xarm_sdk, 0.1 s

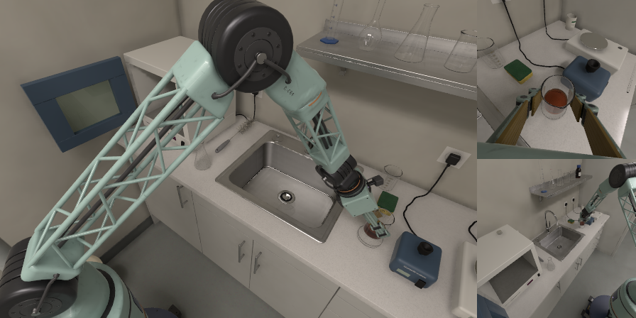R 806 -584 97, 35 -54 -76, -84 -54 0, 67. Camera 104 -490 856, 59 44 -67, 60 -80 1
arm.set_servo_cartesian([805.9, -584.5, 97.4, 179.9, -40.1, -57.0])
arm.set_gripper_position(323)

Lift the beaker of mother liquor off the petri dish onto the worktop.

arm.set_servo_cartesian([795.2, -584.9, 97.4, 179.9, -40.1, -58.5])
arm.set_gripper_position(287)
